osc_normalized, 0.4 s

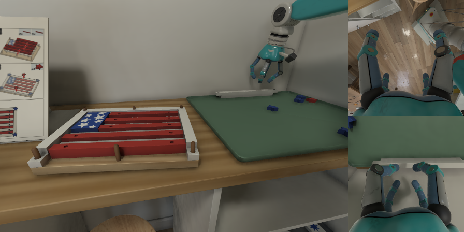R 435 -729 84, 21 -11 -97, 94 29 17, 42, tips 0 -28 122, 27 0 123, 0 28 123, -28 0 123. L 333 248 203, 0 0 -100, 0 -100 0, 126, tips 0 73 123, 73 0 123, 0 -73 123, -73 0 123. Base. Head -38 24. Camera 150 -57 201, 72 -56 -41, -62 -79 0

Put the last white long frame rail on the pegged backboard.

[-0.009, -0.038, -0.006, 0.000, 0.000, 0.000, 0.33, 0.000, 0.000, 0.000, 0.000, 0.000, 0.000, 0.000, 0.000, 0.000, 0.000, 0.000, 0.000, 0.000, 0.000, 0.000, 0.000, 0.000, 0.000, -1.00, 0.000, 0.000, 0.000, 0.000, 0.000, 0.000, 0.000, 0.000, 0.000, 0.000, 0.000, 0.000, 0.000, 0.000, 0.000, 0.000, 0.000]
